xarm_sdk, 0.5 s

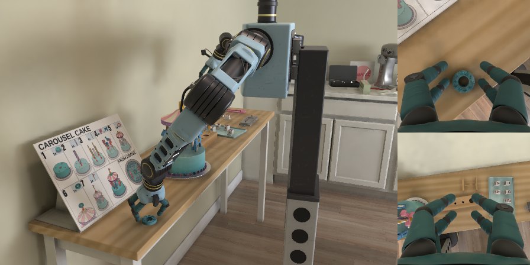R 384 -455 1195, 48 -13 -87, -26 -97 0, 27, tips 19 -22 131, 19 21 131, -19 22 131, -19 -22 131. L 373 310 891, 32 -34 -89, -72 -69 0, 56, tips 19 36 131, 19 -36 131, -19 -36 131, -19 36 131. Base. Camera -85 1294 1483, 27 -92 -29, -96 -28 0
right.set_servo_cartesian([383.6, -454.7, 1194.7, 179.9, -30.0, -15.1])
right.set_gripper_position(206)
right.move_thumb(18.6, -21.8, 130.8)
right.move_index(18.6, 21.5, 131.3)
right.move_middle(-18.6, 22.0, 131.0)
right.move_ring(-18.6, -22.1, 130.9)
left.set_servo_cartesian([373.3, 310.4, 891.5, 179.8, -27.6, -46.3])
left.set_gripper_position(426)
left.move_thumb(18.7, 36.2, 131.0)
left.move_index(18.6, -36.0, 130.7)
left.move_middle(-18.6, -35.9, 131.0)
left.move_ring(-18.6, 36.1, 130.9)
base.move(0.0, 0.0, 0.0)

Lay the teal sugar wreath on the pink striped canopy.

right.set_servo_cartesian([383.3, -454.6, 1194.8, 180.0, -30.0, -15.1])
right.set_gripper_position(204)
right.move_index(18.6, 21.2, 131.2)
right.move_ring(-18.6, -21.9, 130.9)
left.set_servo_cartesian([372.9, 310.7, 884.4, 179.9, -27.6, -46.3])
left.set_gripper_position(429)
left.move_thumb(18.7, 36.4, 131.0)
left.move_index(18.6, -36.3, 130.7)
left.move_middle(-18.6, -32.1, 131.0)
left.move_ring(-18.6, 32.3, 130.9)
